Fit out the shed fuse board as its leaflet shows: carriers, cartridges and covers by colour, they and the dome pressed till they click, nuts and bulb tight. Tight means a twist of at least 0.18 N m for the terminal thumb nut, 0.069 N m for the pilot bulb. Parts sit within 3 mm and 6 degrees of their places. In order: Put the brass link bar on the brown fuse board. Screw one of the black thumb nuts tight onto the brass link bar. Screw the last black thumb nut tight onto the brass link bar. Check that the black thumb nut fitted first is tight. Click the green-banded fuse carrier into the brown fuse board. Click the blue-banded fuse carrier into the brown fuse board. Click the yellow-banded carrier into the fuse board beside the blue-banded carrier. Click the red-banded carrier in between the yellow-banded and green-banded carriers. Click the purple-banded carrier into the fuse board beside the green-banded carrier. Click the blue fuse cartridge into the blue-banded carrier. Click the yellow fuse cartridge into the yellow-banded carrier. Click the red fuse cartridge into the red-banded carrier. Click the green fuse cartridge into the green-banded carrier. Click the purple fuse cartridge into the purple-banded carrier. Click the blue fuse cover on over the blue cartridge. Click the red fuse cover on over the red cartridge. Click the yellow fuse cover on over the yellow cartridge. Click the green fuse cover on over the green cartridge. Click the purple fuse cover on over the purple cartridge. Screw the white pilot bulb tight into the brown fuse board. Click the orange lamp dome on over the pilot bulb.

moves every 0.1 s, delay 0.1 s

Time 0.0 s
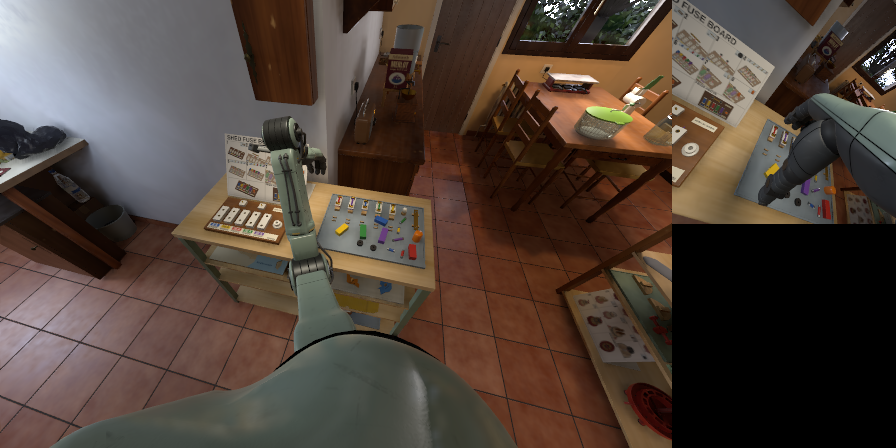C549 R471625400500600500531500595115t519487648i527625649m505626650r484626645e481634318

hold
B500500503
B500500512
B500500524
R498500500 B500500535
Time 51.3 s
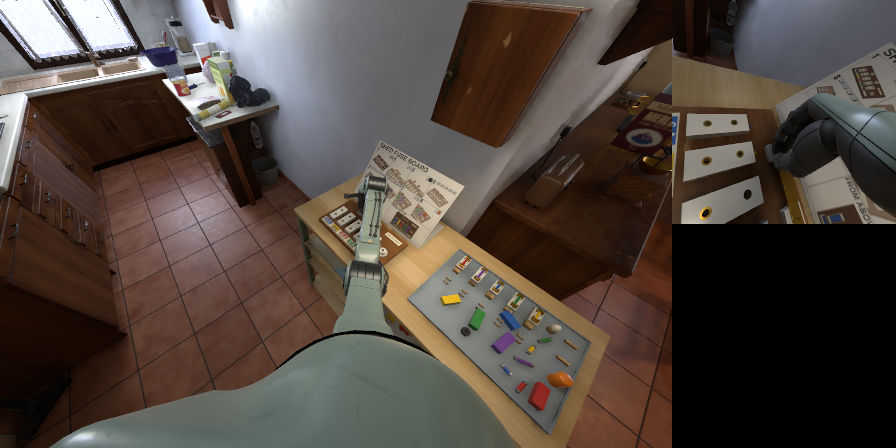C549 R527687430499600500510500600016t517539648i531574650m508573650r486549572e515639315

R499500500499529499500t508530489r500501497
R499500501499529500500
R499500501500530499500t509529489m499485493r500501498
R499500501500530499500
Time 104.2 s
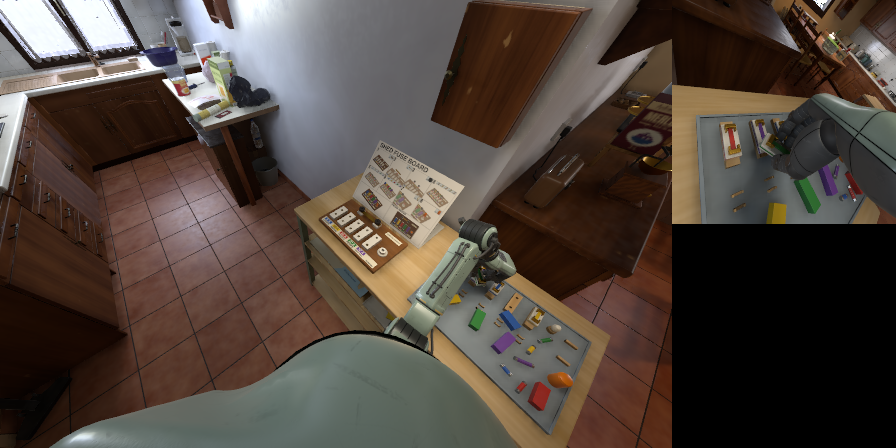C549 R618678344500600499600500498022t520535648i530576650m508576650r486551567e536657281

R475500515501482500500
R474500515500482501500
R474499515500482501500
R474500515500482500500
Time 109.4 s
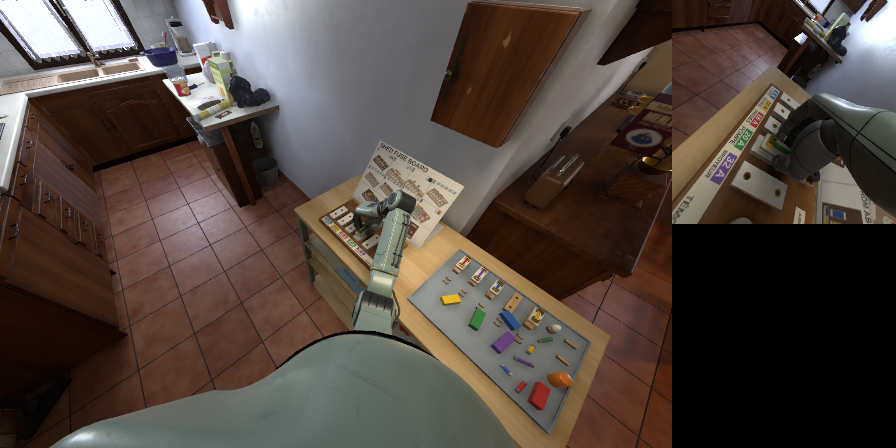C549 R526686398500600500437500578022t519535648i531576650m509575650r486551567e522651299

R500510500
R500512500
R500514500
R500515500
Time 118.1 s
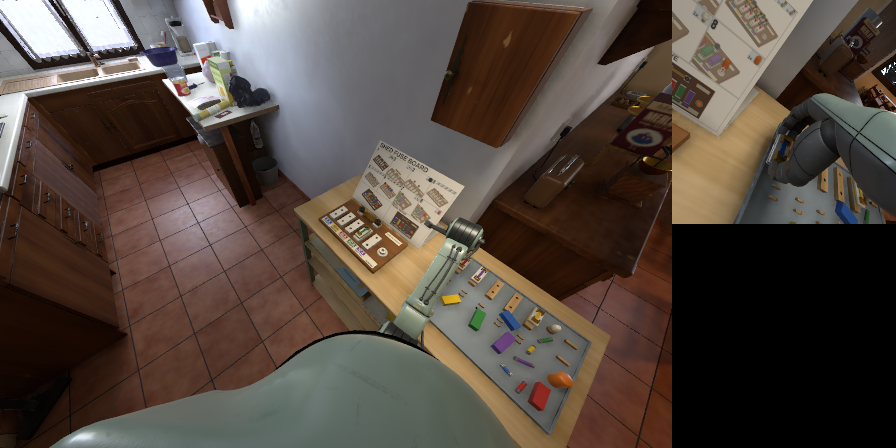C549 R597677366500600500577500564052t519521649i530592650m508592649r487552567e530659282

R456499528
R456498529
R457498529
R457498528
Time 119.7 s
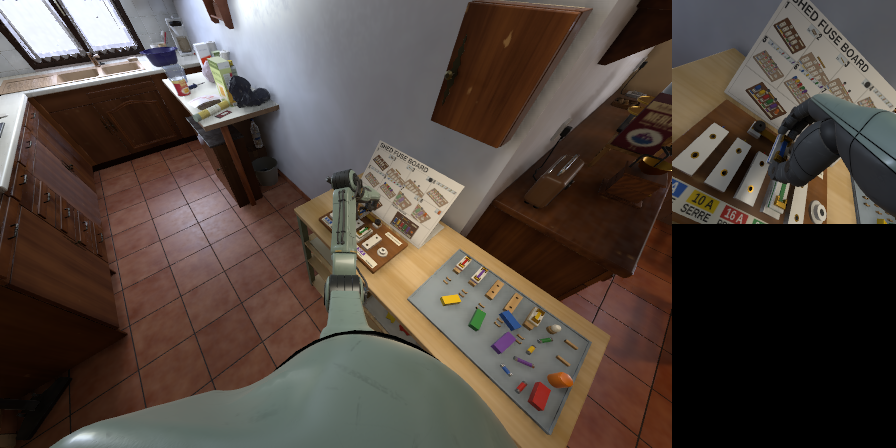C549 R520675416500600499577500564052t519521649i530592650m508592649r487552567e499642313

R457502528501500501500
R460507526
R474515517
R488520508
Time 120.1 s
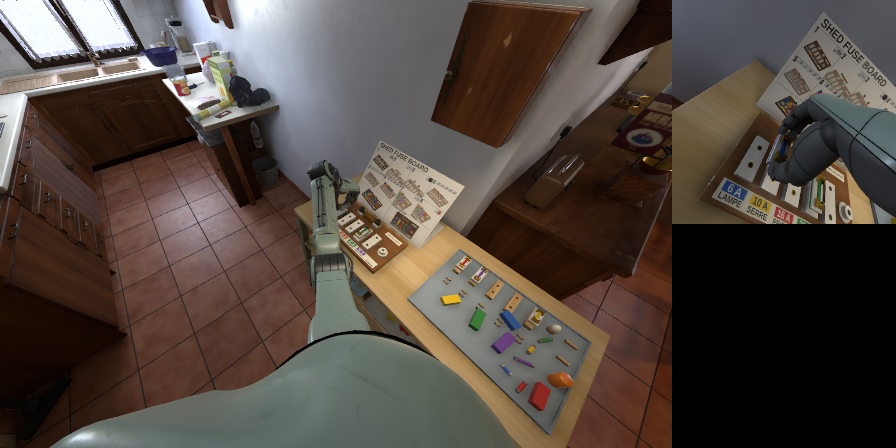C549 R504676427500600500577500563052t519521649i530592650m508592649r487552567e492634320

R497514502
hold
R501500499
hold
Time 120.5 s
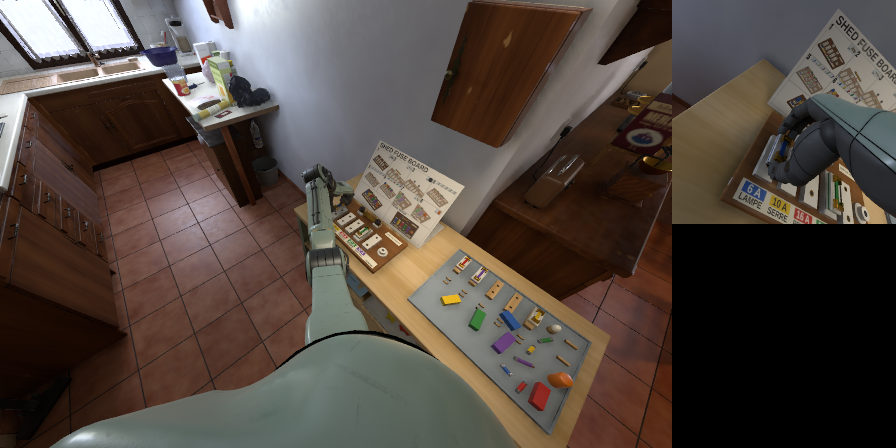C549 R500682429500600500577500563052t519521649i530592650m508592649r487552567e491633321

hold
hold
hold
hold
R500504500
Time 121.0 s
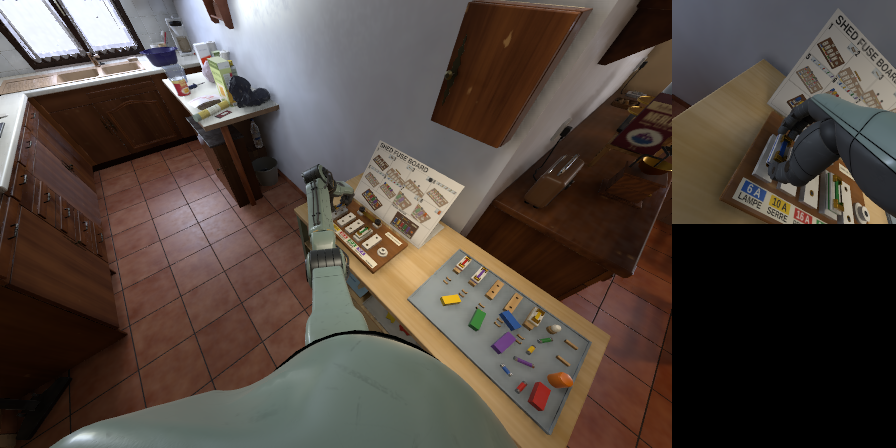C549 R500682429500600500577500563052t519521649i530592650m508592649r487552567e491633321

R501508500
R501508500
R501506500
R500505500
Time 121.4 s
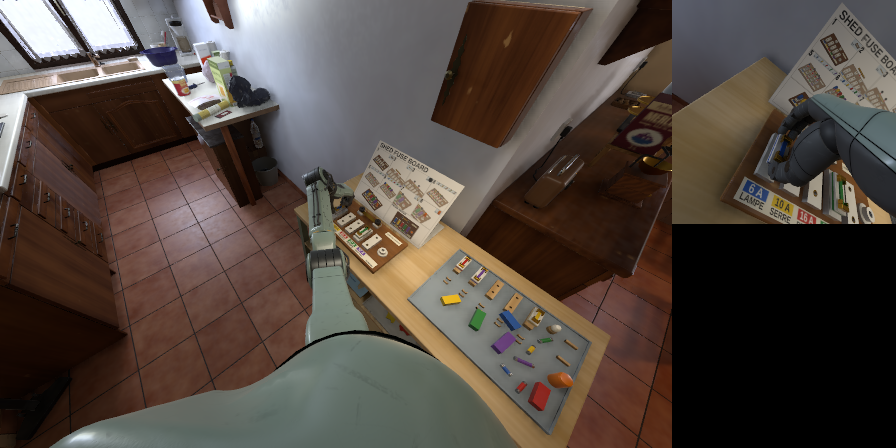C549 R500685429499600500577500563052t519521649i530592650m508592649r487552567e491633321

R500507500
R501510500
R501511500
R501511500
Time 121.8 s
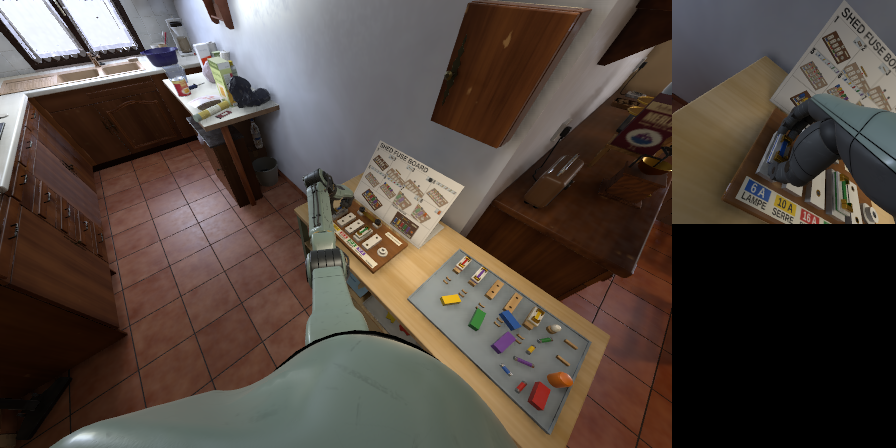C549 R500687430499600501577500564052t519521648i530591650m508591649r487552567e491633322

R501513499
R501514499
R501516500
R501514500499500499500
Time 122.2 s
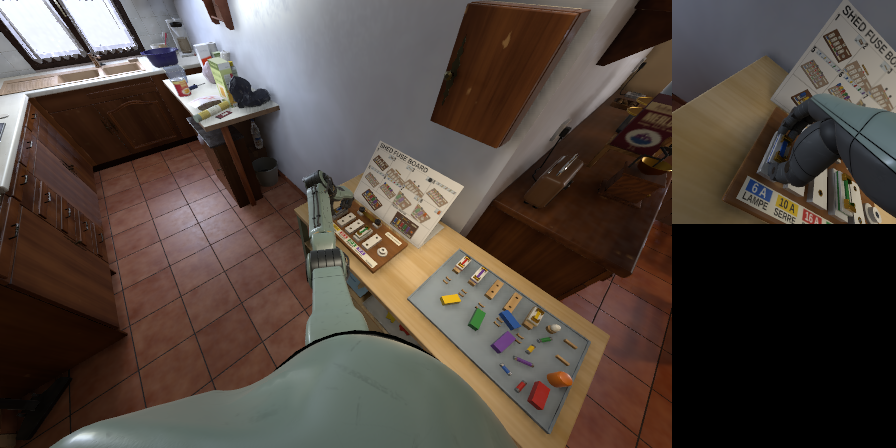C549 R500688430499600501577500563052t519520648i530591650m508591649r487552567e491633322

hold
hold
R501507499t502525496i499488499m500489498
R501503499t501509499i500496499m500496499
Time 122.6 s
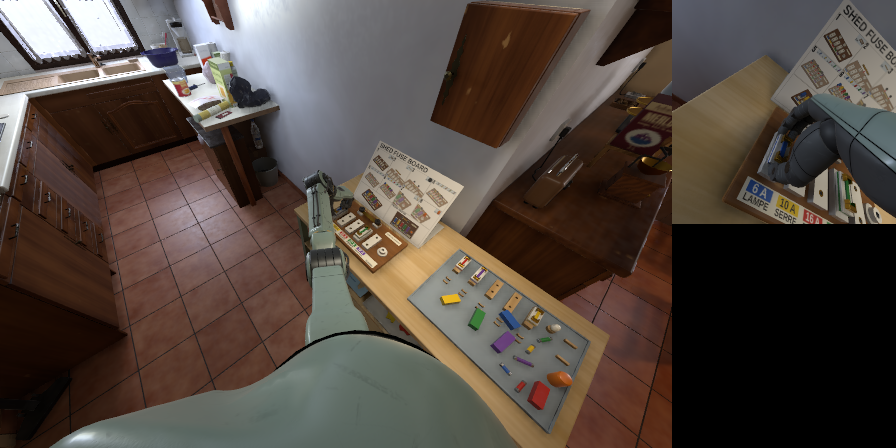C549 R500688430500600501577500563052t519520648i530591650m508591649r487552567e491633322

R501502499t500499500i500500499m499500500
R501500499i500501500m500501500
R500493499
R502484498t499500500i500501501m500501500
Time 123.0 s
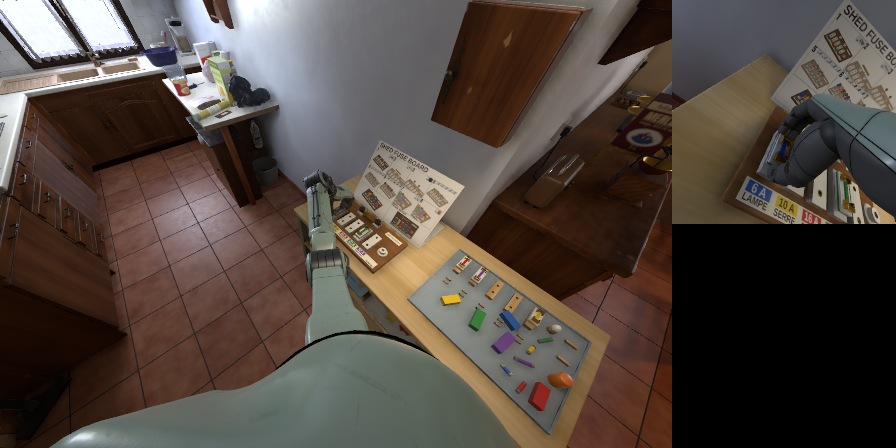C549 R501687429500600500577500563056t519518648i530593650m508593649r487552567e491633321

R509475494t499498500i500502500m500503500
R519473486t500493500i500507500m500507500r500498504
R530482478t500491500i500510500m500510500r500497507
R539493471i500507500m500507500r500497509
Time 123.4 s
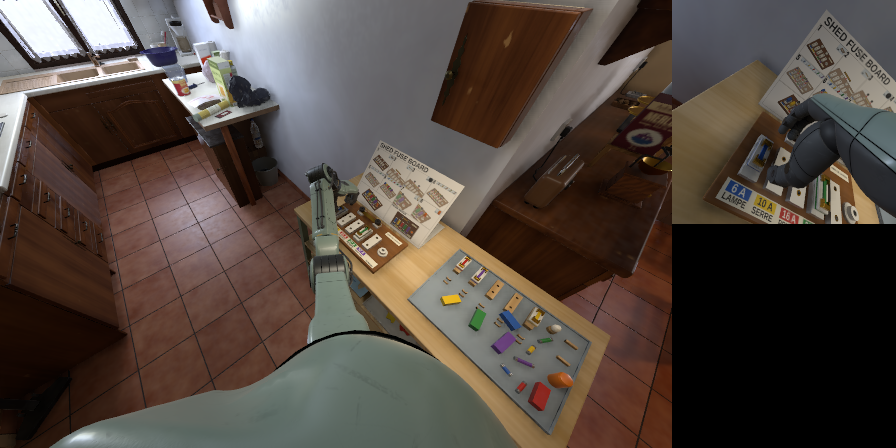C549 R508677423500600501577499564067t519513648i530599650m508599649r487550570e495639317

R544500468r500498508
R545502468
R544502468t501500500r500500503
R543502468
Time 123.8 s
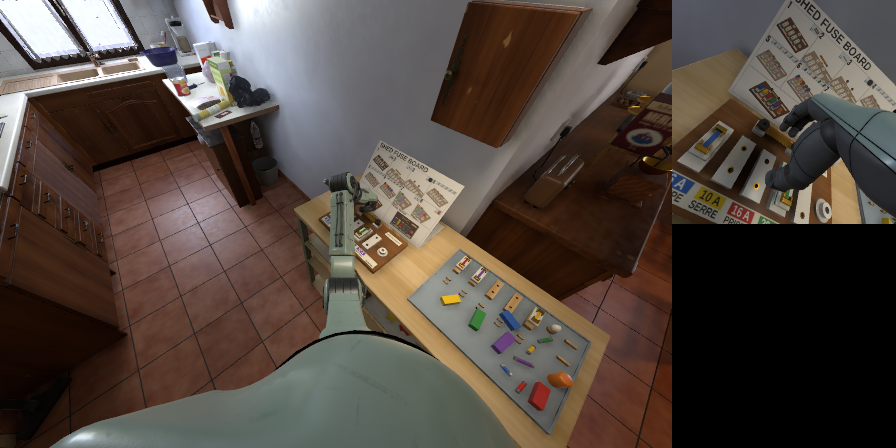C549 R528677409500600501577499564074t519509648i530602650m508603649r487548578e504649305

R543502468r500500501
R544501469r500500501
R544501469
R543502468
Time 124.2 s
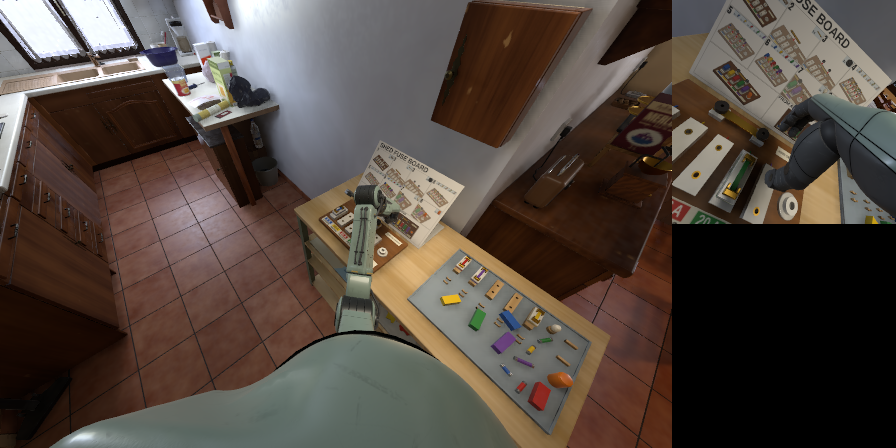C549 R544677397500600501577499564074t520509648i530602650m508603649r487548579e510654298

R543502468
R543501469
R543501469
R544501469
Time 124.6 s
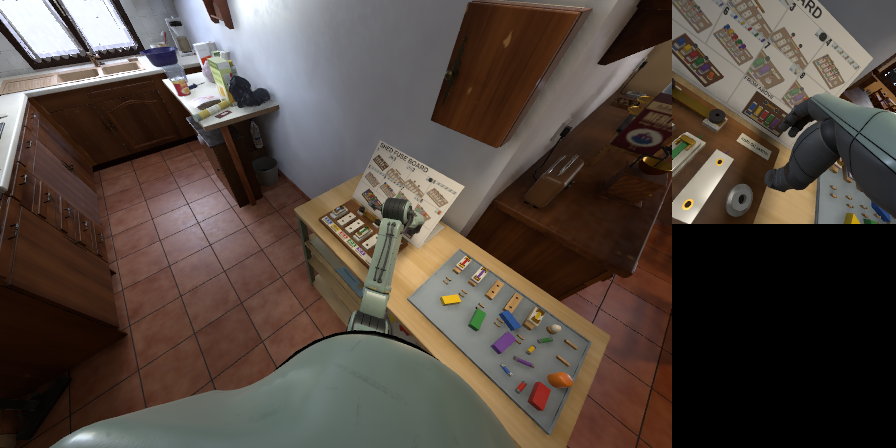C549 R566678382500600501577500564074t520509648i530602650m508603649r487548580e518659287

R544501468
R543501469
R542501468
R543501468
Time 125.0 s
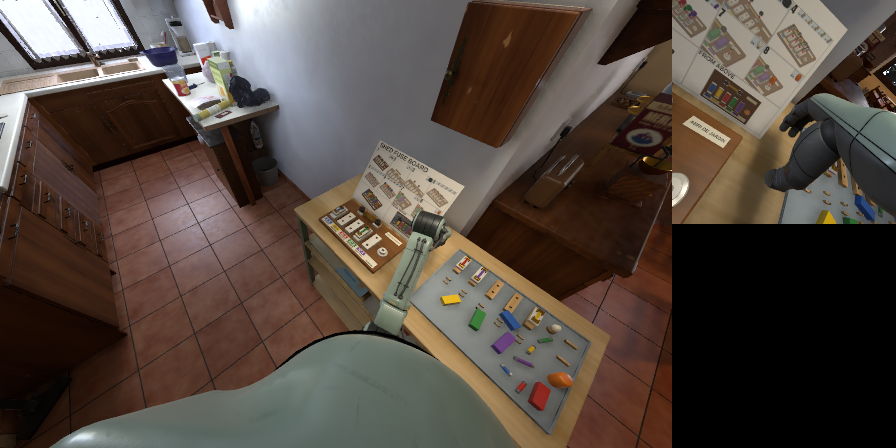C549 R585678368500600500577500564074t520509648i530602650m508603649r487548580e525661280

R543501469
R543501469
R544501469
R543501468
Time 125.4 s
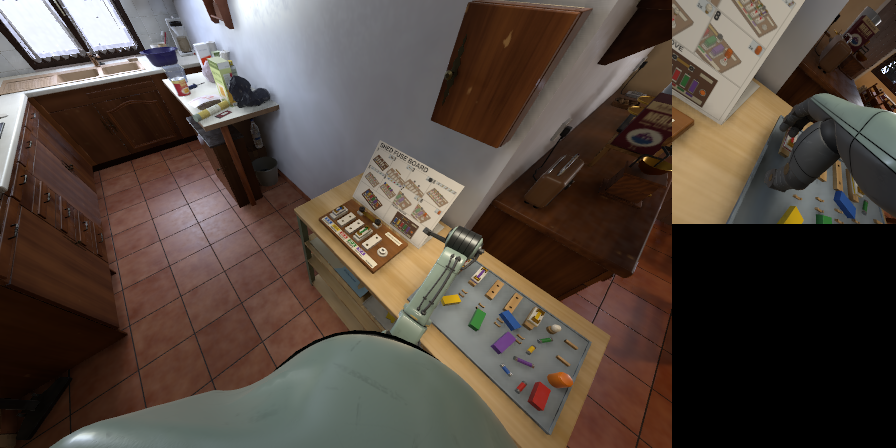C549 R604679354500600500577500564074t520509648i530602650m508603649r487548580e532661275

R543501468
R543501469
R543501469
R543500468
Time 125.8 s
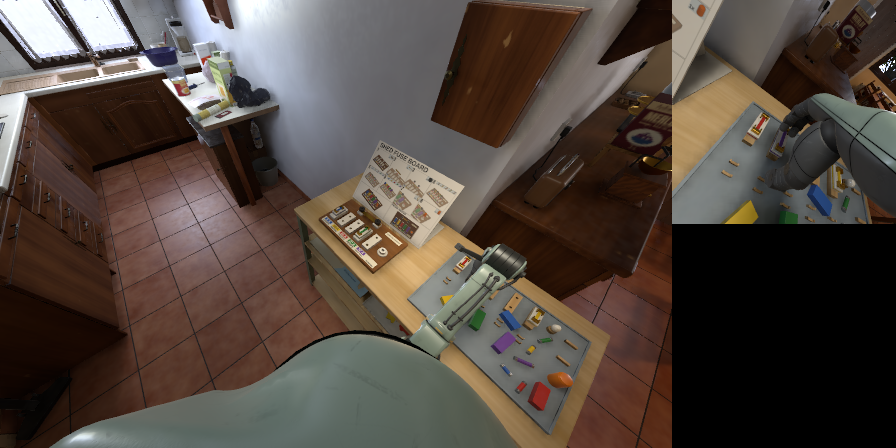C549 R624679340500600500577500564074t520509648i530602650m508603649r487548580e541659271

R543500468
R543501469
R543501469
R543501468
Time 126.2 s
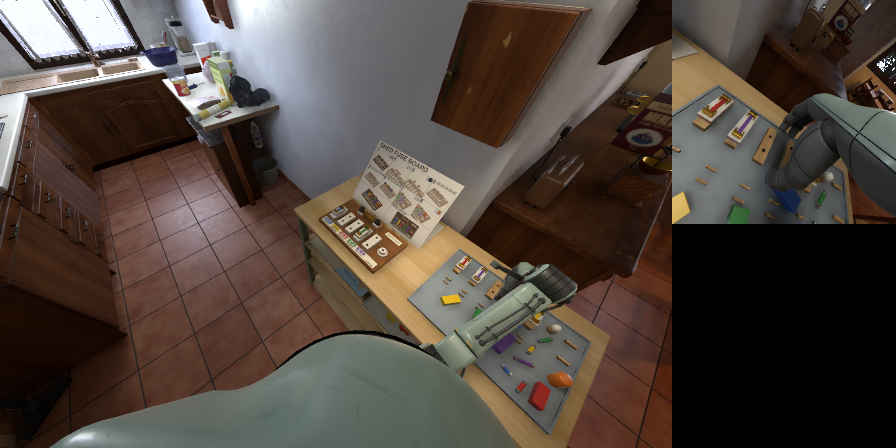C549 R643680326500600500577500564074t520509648i530602650m508603649r487548580e552654267

R542501468
R540503470
R532508477
R521512485
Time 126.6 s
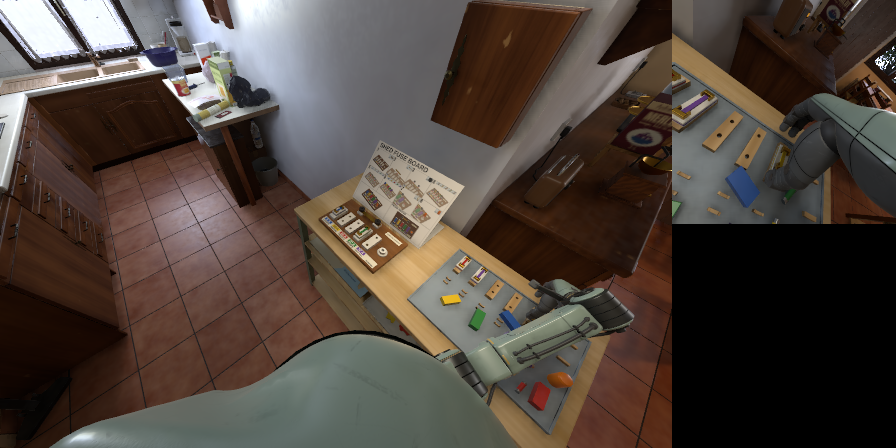C549 R660682314499600500577500564074t520509648i530602650m508603649r487548580e562649263

R509508493
hold
hold
hold
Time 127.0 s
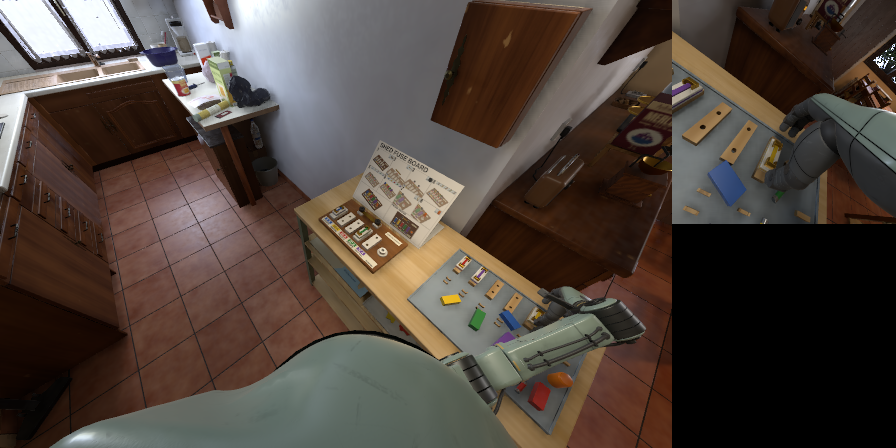C549 R662684312500600500577500564074t520509648i530602650m508603649r487548580e563648262

hold
hold
hold
R500509500
R500519500
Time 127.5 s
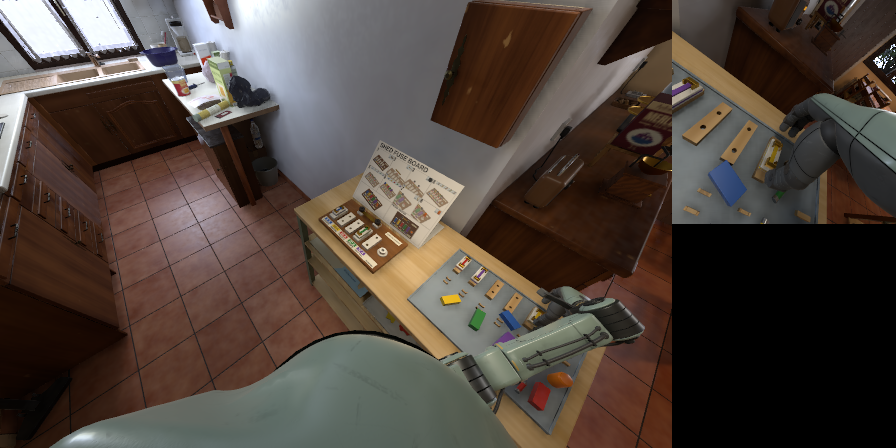C549 R662685312500600500577500563074t520509648i530602650m508603649r487548580e563648262

R500520500
R501514500
R500508500
hold
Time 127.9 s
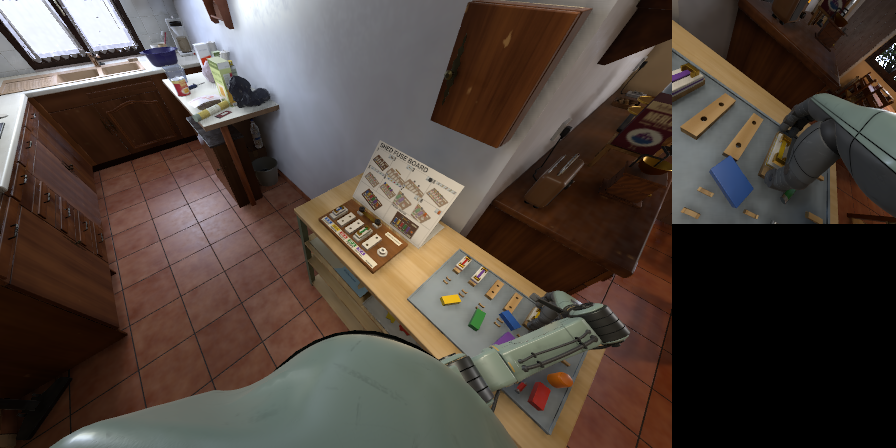C549 R662692312500600500577500563074t520509648i530602650m508603649r487548580e562649262

hold
hold
Rt500505500i500496500m501497500
Rt500506500i500495500m501495500
Ri500495500
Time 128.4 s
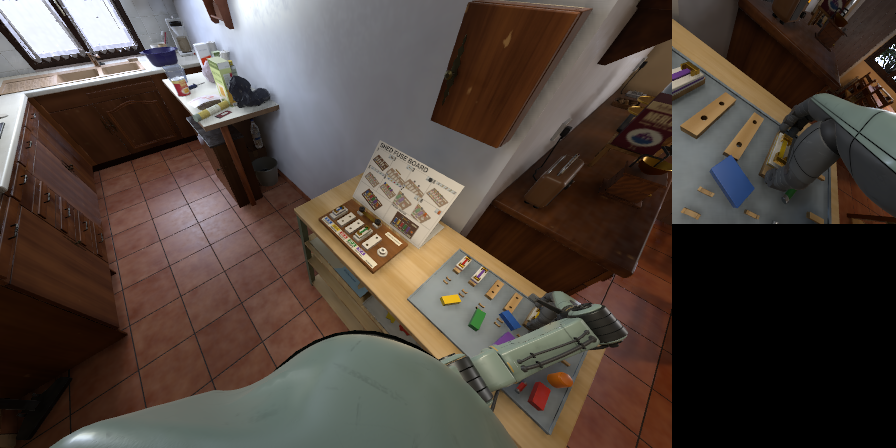C549 R662692312500600500577500563068t520513648i530599650m508600649r487548580e561649262

Rt500505500i500495500m500495500
Rt500504500i500495500m500496500
Rt500504500i500495500m500496500
Rt500498500i501500500m500496500
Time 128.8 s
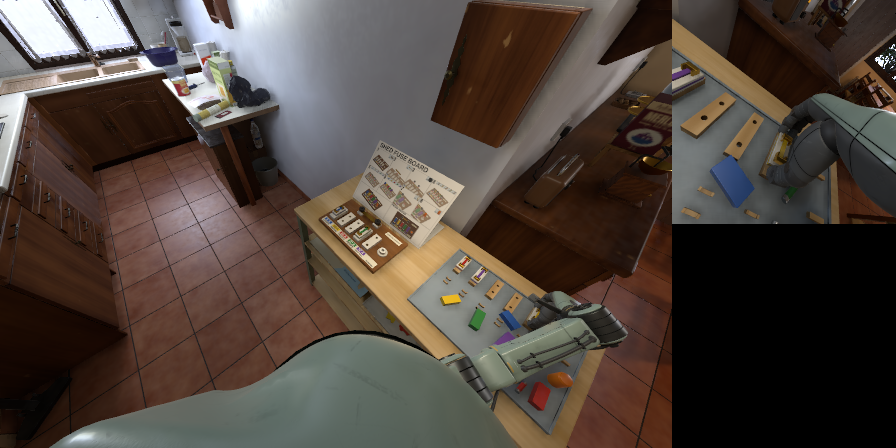C549 R662692312500600500577500563060t520515649i531595650m509595649r487548580e561649262

Rt500506500i500497500m500498500
Rt501519498i499492499m499493499r500500497
Rt502531494i499486498m499488497r500500496
Rt502532493i499485497m499486496
Rt502533493i499482497m500484496r500500496
Rt502532493
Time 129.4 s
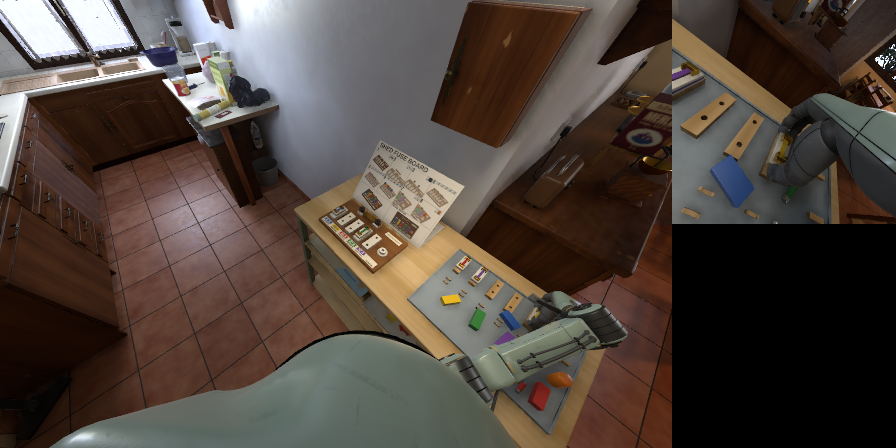C549 R662692312500600500577500563056t520519648i531594650m508594649r487548576e562649262

Rr500500497
Rr500501497
R500497500
R500493500r500501497
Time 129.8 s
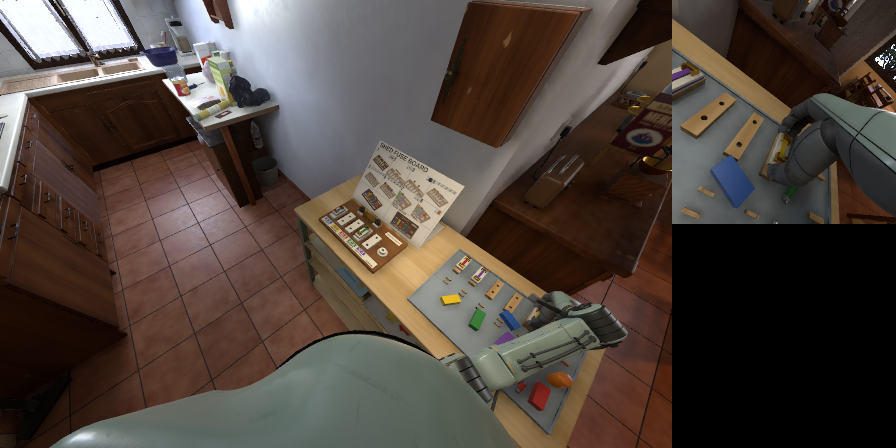C549 R662692312500600500577500563056t519519649i531593650m509594649r487549572e562649262

R500487500
R500482500r500501497
R494477504
R484474512
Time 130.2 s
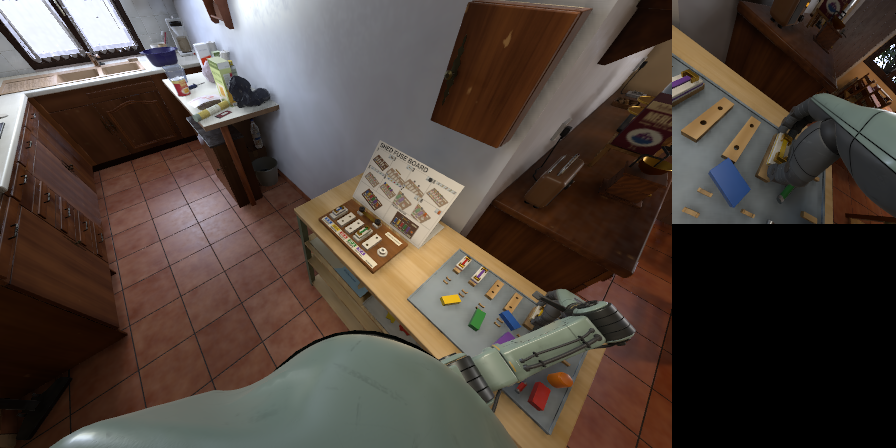C549 R662687312500600500577500563056t519519649i531593650m509594649r487550569e562649262

R472479520r499502499
R462488527
R456496531
R455498532
